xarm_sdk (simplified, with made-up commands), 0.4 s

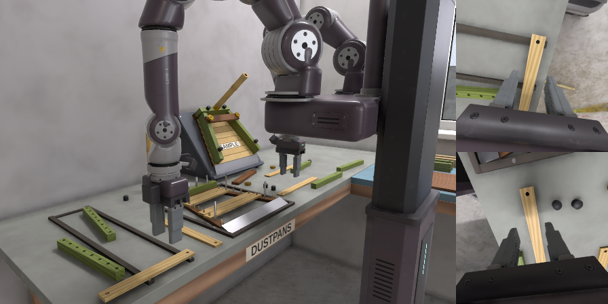R 271 -190 75, -1 0 -100, 100 1 -1, 44. L 206 429 84, 0 0 -100, -100 0 0, 45. Base. Camera -307 820 388, 64 -74 -20, -75 -66 0
right.set_servo_cartesian([271.2, -190.0, 74.9, -179.4, 0.1, 90.4])
right.set_gripper_position(400)
left.set_servo_cartesian([206.4, 429.4, 83.5, -179.9, 0.2, -89.8])
left.set_gripper_position(409)
base.move(0.0, 0.0, 0.0)

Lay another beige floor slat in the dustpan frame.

right.set_servo_cartesian([271.4, -194.4, 66.3, -179.8, -0.1, 90.5])
left.set_servo_cartesian([206.5, 429.2, 83.6, -180.0, 0.2, -89.8])
